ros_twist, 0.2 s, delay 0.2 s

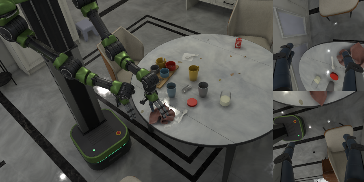R 561 92 986, 0 0 -100, 100 0 0, 126, tips 0 -75 146, 12 74 147, -12 74 147. L 727 221 1003, 48 0 -88, -88 0 -48, 126, tips 0 75 145, 12 -74 147, -12 -74 147. Base. Camera 1534 -328 2188, -62 33 -71, 59 79 -15

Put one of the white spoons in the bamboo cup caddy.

right_twist: {linear: {x: 0.000, y: 0.000, z: 0.000}, angular: {x: 0.00, y: 0.00, z: 0.00}}
right_gripper: {position: 0.126}
right_thumb: {thumb_x: 0.000, thumb_y: 0.000, thumb_z: 0.000}
right_index: {index_x: 0.000, index_y: 0.000, index_z: 0.000}
right_middle: {middle_x: 0.000, middle_y: 0.000, middle_z: 0.000}
left_twist: {linear: {x: 0.000, y: 0.000, z: 0.000}, angular: {x: 0.00, y: 0.00, z: 0.00}}
left_gripper: {position: 0.126}
left_thumb: {thumb_x: 0.000, thumb_y: 0.000, thumb_z: 0.000}
left_index: {index_x: 0.000, index_y: 0.000, index_z: 0.000}
left_middle: {middle_x: 0.000, middle_y: 0.000, middle_z: 0.000}
cmd_vel: {linear: {x: 0.224, y: -0.061}, angular: {z: 0.40}}
